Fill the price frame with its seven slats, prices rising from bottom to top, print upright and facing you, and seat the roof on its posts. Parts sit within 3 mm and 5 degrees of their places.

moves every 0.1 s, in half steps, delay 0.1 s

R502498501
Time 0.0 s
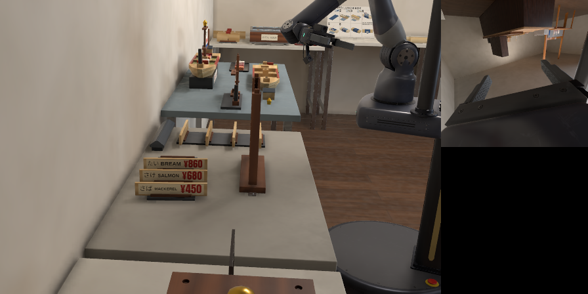C519 R600551662557507418580521557110e625487716

B501503500
B505510500
B510520500
B515530500
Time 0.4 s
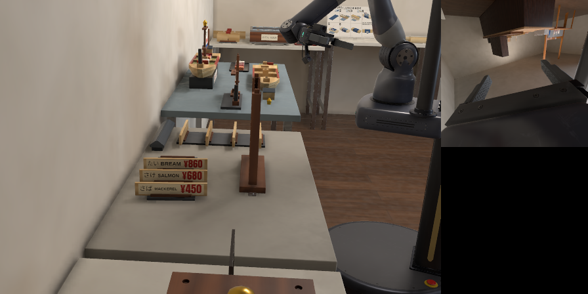C519 R596551660556507418580521557110e621487713

R498502499 B519539499
B522546499
B525551500
B527555500
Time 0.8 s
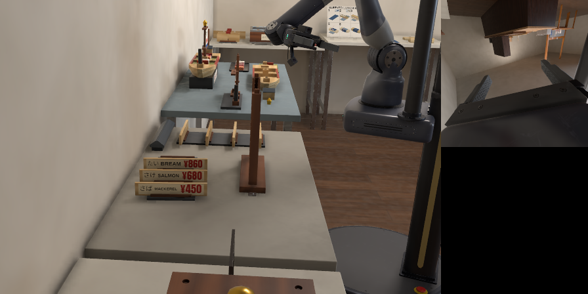C519 R579551646556507418580521556110e604487699

B528558499
B528559499
B528558500
B527556500
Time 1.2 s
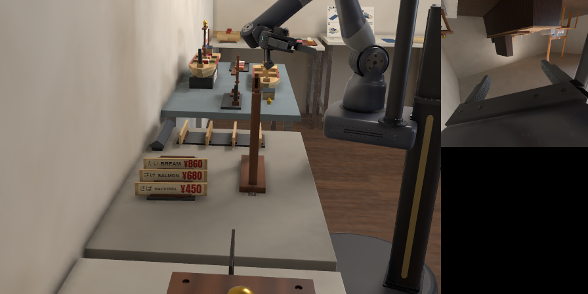C519 R554551625556507418580521556110e583487681

B525551499
B521543499
B517536500
B513528500
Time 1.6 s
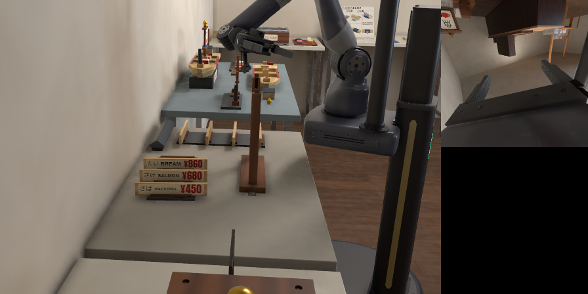C519 R540551614556507418580521556110e566487667

B509518500
B504508500
hold
hold
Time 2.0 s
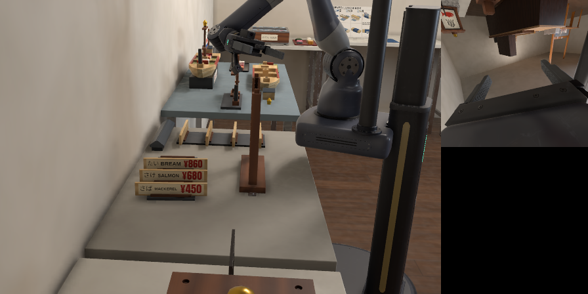C519 R536551610556507418580521556110e561487664

hold
hold
R501502496507496504500
R499506492515494508500
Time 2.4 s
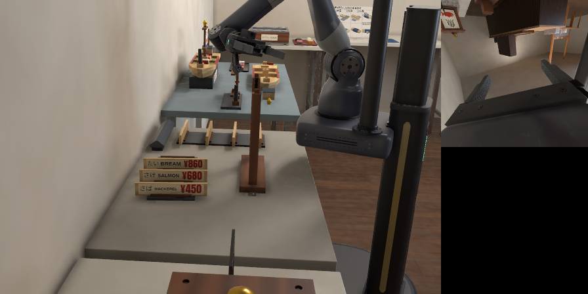C519 R536552610557510418579520558110e562487663

R499508486522492511500
R496510483526490515500
R493512481529490518500
R489510482529492518500
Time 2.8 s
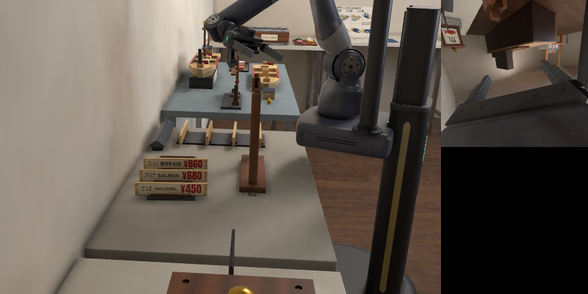C519 R534554605560534428572516568110e565485661

R486510482531494519500
R483510483530496521500
R482508481528498522500
R478504483527500524500
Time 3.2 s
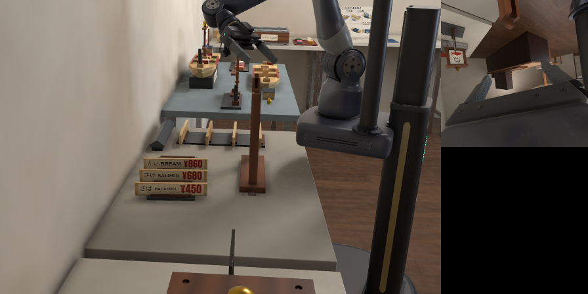C519 R530557602556555439568511572110e569484658

R473504482527500524500
R472502481526502525500
R467500479524504527500
R466498481523506528500
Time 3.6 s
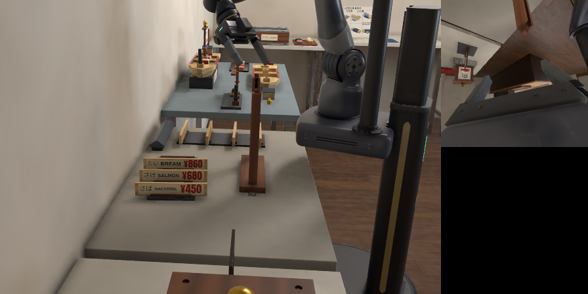C519 R524557597543576451567509574110e572483655

R463498478522508530500
R462494477520508531500
R460494476519510530500
R459492474516510530500
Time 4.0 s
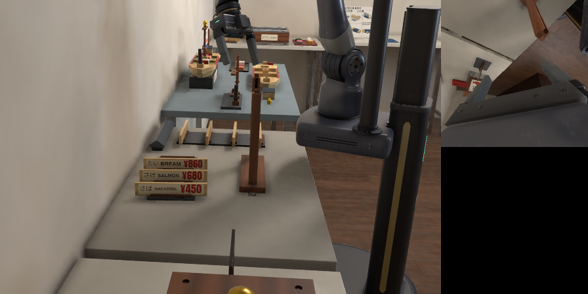C519 R515557592521591463569513571110e574483652

R457492473515510532500
R457492470513510533500
R458492466511510533500
R456494462509510535500
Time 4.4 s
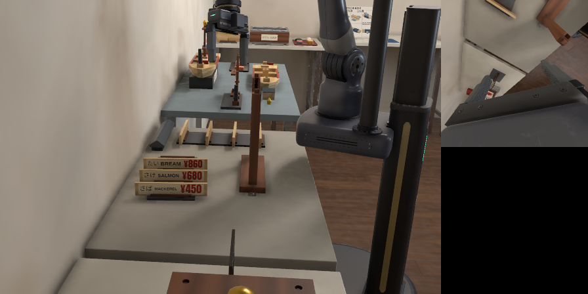C519 R505555585495596472570523568110e576483648

R458498460508510536500
R458502457508508536500
R457512452505506537500
R460524446505502537500
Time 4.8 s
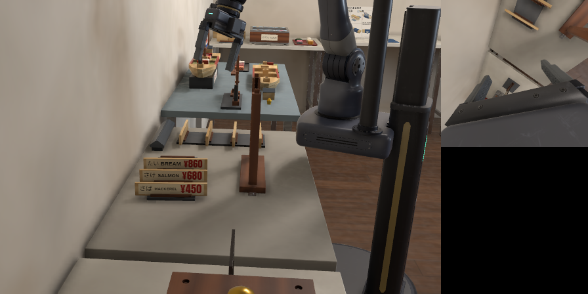C519 R493557573465591479565540565110e575485642

R466540441505496537500
R470558437505492534500
R478576443505488531500
R481586452504484525500
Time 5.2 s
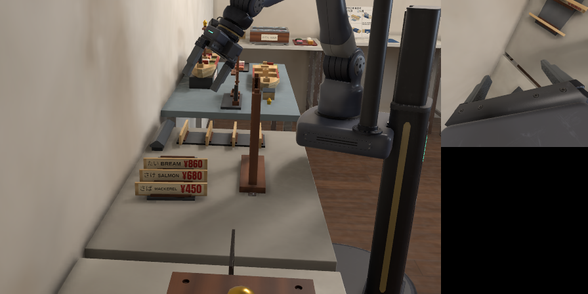C519 R488568561447582480551550570110e572490632

R476584463503478521500
R468568472500478518500
R466534484497482516500
R470502492495488512500
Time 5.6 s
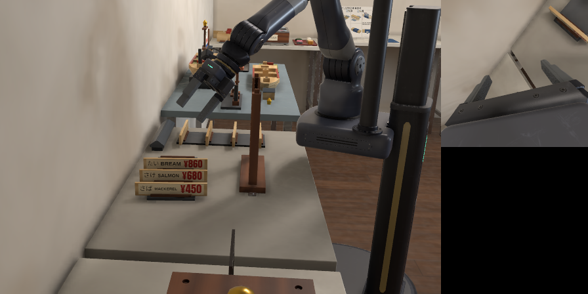C519 R481582554439574472532555577110e566497625

R482490500
R493494502
hold
hold
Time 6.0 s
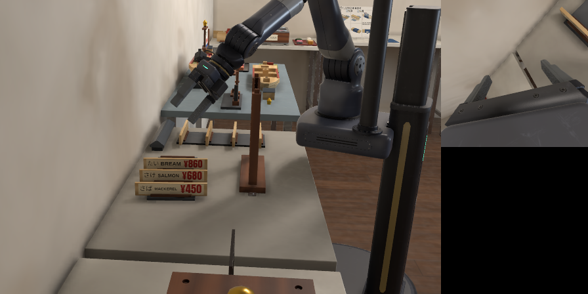C519 R479581554438572470529557577110e565497625

hold
hold
R503498503
hold
R503498503
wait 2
R499504526500504500500
R496510553501510498500
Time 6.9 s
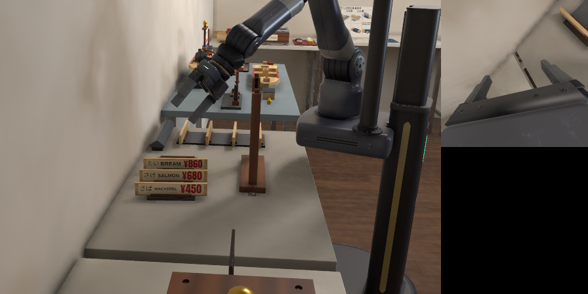C519 R479582556438573471530557577110e565496626

R492516578504514495500
R491520596504518493500
R490522606504522493500
R491524607505526491500
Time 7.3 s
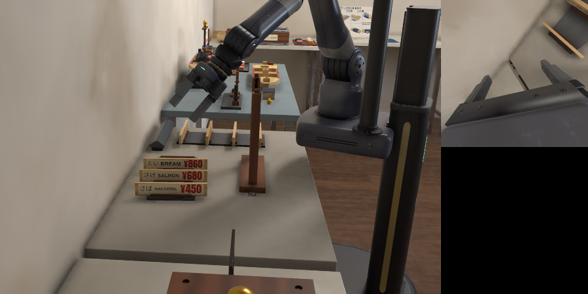C519 R477585572438575479540554574110e565493633

R490524608504528490500
R490524608504528490500
R491524610504530490500
R493524608502530489500
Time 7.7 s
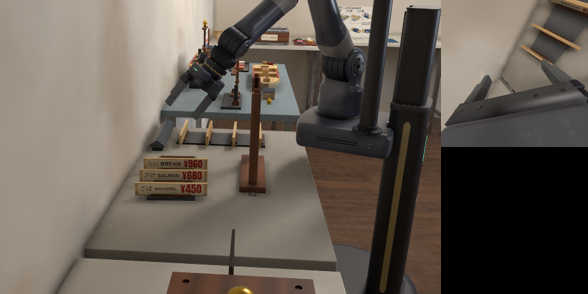C519 R475591596441580494559548565110e563491639

R493522608502532489500
R494522607503534487500
R494524607503534487500
R493524605504532490500
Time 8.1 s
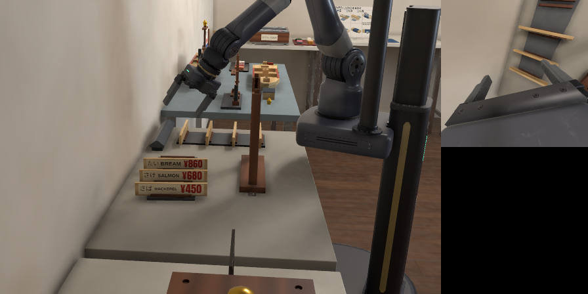C519 R473597622450586511579540546110e559491645

R494522604504534490500
R497522601502534489500
R497522601502534489500
R495522602502534489500
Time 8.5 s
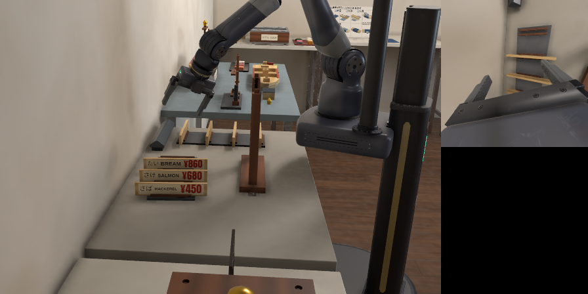C519 R472602642461589522590533527110e553494651

R497520601502532489500
R495522602502534489500
R495522602504534490500
R497522604504532490500
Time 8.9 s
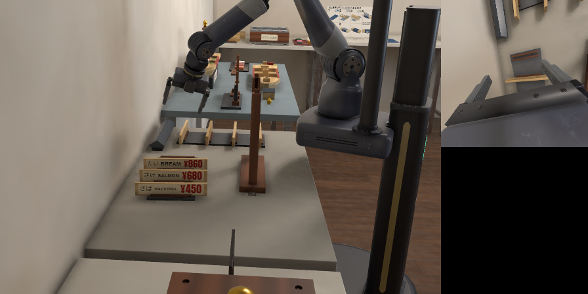C519 R470607667477592532597524501110e546498658

R498522605501532490500
R498522602501532490500
R497522604501530490500
R497522604501530490500
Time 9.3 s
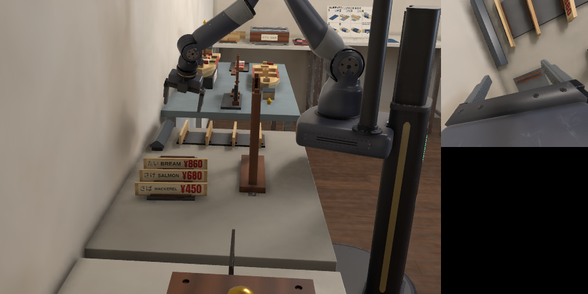C519 R470612687492593536596517480110e538504668

R495520602501528490500
R495522602501526490500
R498520594502522491500
R498518584501518493500
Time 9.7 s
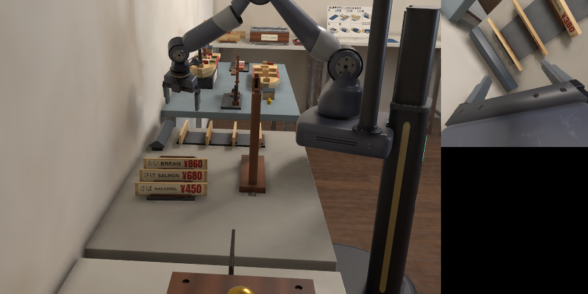C519 R468617709507593536591509460110e531514679

R499512565500512494500
R499508547500508497500
R500504524
hold
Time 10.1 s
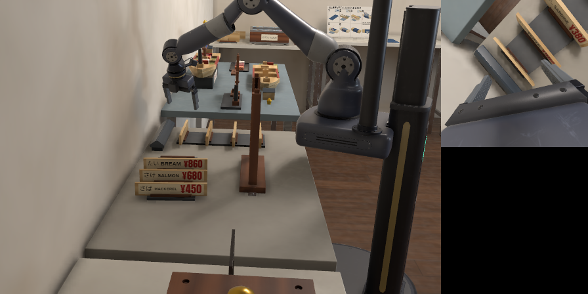C519 R468620722513593535588506452110e528520685

hold
hold
hold
R502498501500502500500
R501496498
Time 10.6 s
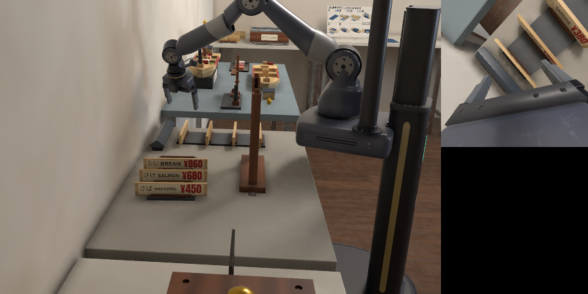C519 R468620722514592535587506451110e528520685

R501496498500500500500
hold
hold
R521502503497496500460
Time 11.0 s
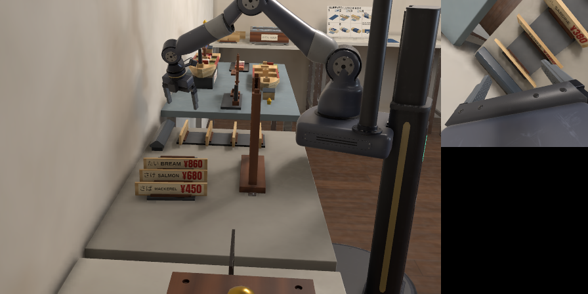C519 R468620722514592536587506452110e528520685

R543506506493492499460
R564510509486488498460
R577512509480482498460
R581512510477478499460
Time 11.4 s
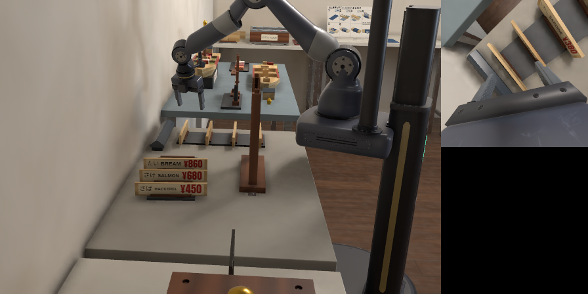C519 R482623724511596526593499462074e535512689

R577512509477478501460
R576514508479478503465
R577514509478476504500
R579516511479476506500
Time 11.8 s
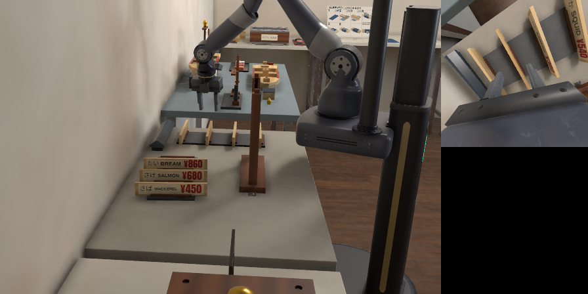C519 R497626725506599513597497477042e544505695

R581516510481476507500
R580516509485480505500
R571518510488486505500
R556518509495492503500
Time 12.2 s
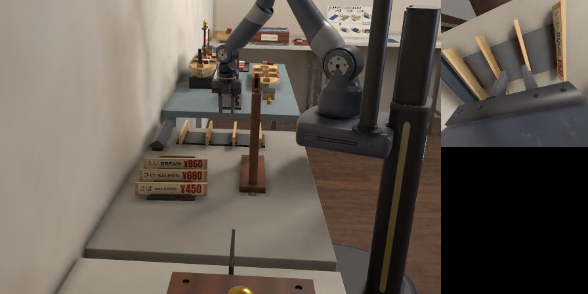C519 R513630727500600501600500492034e552501701

R537516506
R520510502
R507502501498500499500
hold
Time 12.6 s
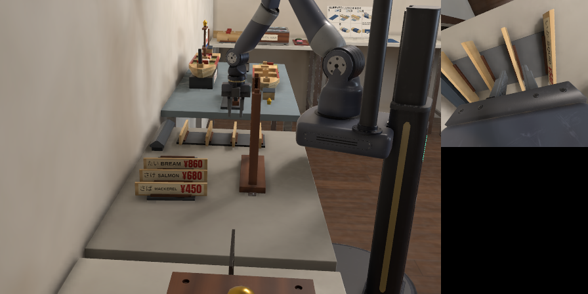C519 R519632728500600500600500493034e553501703

hold
R501526498
R501554498
R500570500
